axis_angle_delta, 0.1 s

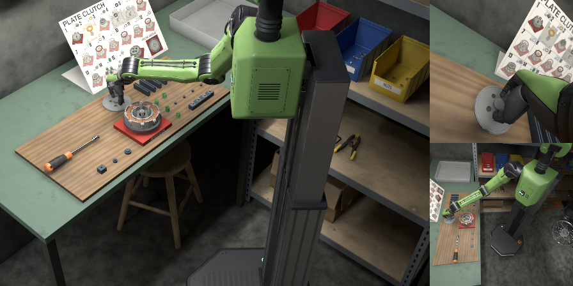R 510 -476 885, 0 0 -100, 57 -82 0, 22, tips 15 21 124, 15 73 125, 6 43 74, -10 40 66. Base. Camera 273 1277 2317, -6 -72 -69, -100 5 4

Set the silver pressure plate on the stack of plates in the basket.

position: 0.0 0.0 0.0; rotation: 0.05 0.43 0.90 0.2; gripper: 2.0; thumb: 0.0 0.2 0.0; index: 0.0 -0.2 0.0; middle: 0.0 0.0 0.0; ring: 0.0 0.0 0.0
